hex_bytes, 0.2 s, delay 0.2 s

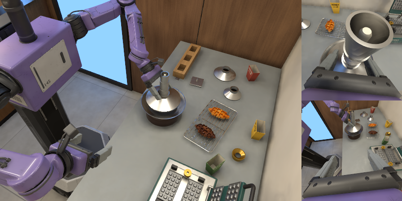R -166 585 341, 34 61 71, 91 -4 -41, 94. L 65 788 745, 57 69 -45, -62 0 -78, 80. Base. Camera 956, 0 75 66, 100 0 0

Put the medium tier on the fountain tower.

8008008008008008000008547F167480080080026B800800800
